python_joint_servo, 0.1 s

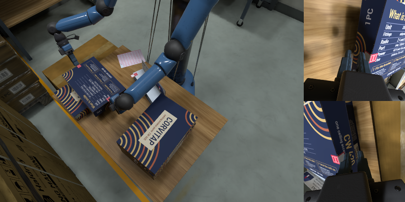R joints 40 23 58 31 -97 -29, 487 -405 773, 14 54 -83, -15 -81 -56, 16. L joints -11 29 48 35 -77 -10, 570 -6 772, -6 -56 -83, -21 -80 56, 16. Torso joints 695. Base. Camera 850 471 1694, -40 -31 -86, -59 80 -1
right.servo_j([0.693, 0.407, 1.019, 0.541, -1.685, -0.502])
right.gripper.move(0.016)
left.servo_j([-0.191, 0.514, 0.843, 0.611, -1.349, -0.179])
left.gripper.move(0.016)
torso.move(0.695)
base.move(0.000, 0.000, 0.000)

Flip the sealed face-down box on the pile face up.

right.servo_j([0.720, 0.398, 1.017, 0.595, -1.676, -0.563])
left.servo_j([-0.175, 0.428, 0.964, 0.663, -1.295, -0.262])
